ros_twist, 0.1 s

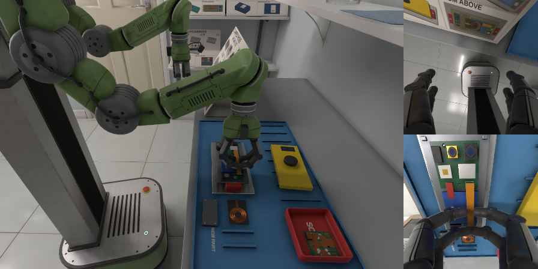R 471 -297 47, -4 -21 -98, 98 -21 0, 6, tips 19 -11 131, 18 11 131, -18 6 130, -18 -6 130. L 372 122 125, 0 0 -100, 0 -100 0, 126, tips 18 74 147, 18 -74 147, -18 -74 147, -18 74 147. Base. Camera 288 -692 465, 16 79 -59, 98 -20 0

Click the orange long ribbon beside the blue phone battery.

right_twist: {linear: {x: 0.003, y: 0.002, z: -0.011}, angular: {x: 0.00, y: 0.00, z: 0.00}}
right_gripper: {position: 0.000}
right_thumb: {thumb_x: 0.000, thumb_y: 0.000, thumb_z: 0.000}
right_index: {index_x: 0.000, index_y: 0.000, index_z: 0.000}
right_middle: {middle_x: 0.000, middle_y: 0.000, middle_z: 0.000}
right_ring: {ring_x: 0.000, ring_y: 0.000, ring_z: 0.000}
left_twist: {linear: {x: 0.000, y: 0.000, z: 0.000}, angular: {x: 0.00, y: 0.00, z: 0.00}}
left_gripper: {position: 0.126}
left_thumb: {thumb_x: 0.000, thumb_y: 0.000, thumb_z: 0.000}
left_index: {index_x: 0.000, index_y: 0.000, index_z: 0.000}
left_middle: {middle_x: 0.000, middle_y: 0.000, middle_z: 0.000}
left_ring: {ring_x: 0.000, ring_y: 0.000, ring_z: 0.000}
cmd_vel: {linear: {x: 0.000, y: 0.000}, angular: {z: 0.00}}
